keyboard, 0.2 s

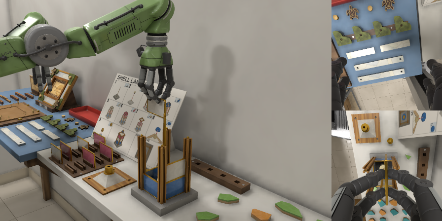R -25 264 957, -1 100 0, 76 1 65, 0, tips 18 -8 146, 18 7 146, -18 7 146, -18 -8 146. L -520 338 1402, 0 100 0, 47 0 -88, 126, tips 18 74 147, 18 -74 147, -18 -74 147, -18 74 147. Base. Camera 561, 0 30 95, 100 -1 0

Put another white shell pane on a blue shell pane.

R> d27 f7 s12 e1
